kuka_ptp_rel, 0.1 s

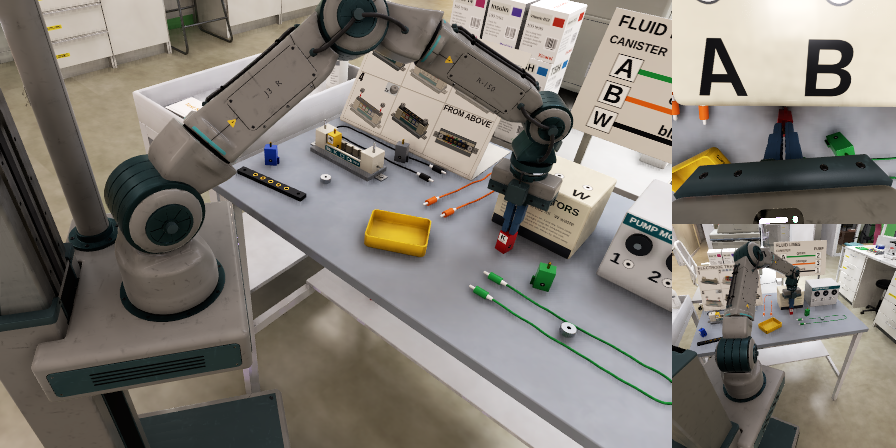R joints -22 51 -35 76 30 61 -56, 678 15 57, 0 -1 -100, 62 -78 1, 4. Torso joints 534. Base. Camera 162 -617 637, 20 75 -62, 97 -23 4

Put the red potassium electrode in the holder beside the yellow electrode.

PTP_REL {A1 -0.02, A2 -0.68, A3 -0.18, A4 -0.50, A5 -0.49, A6 1.06, A7 0.35}
GRIP(0.0)
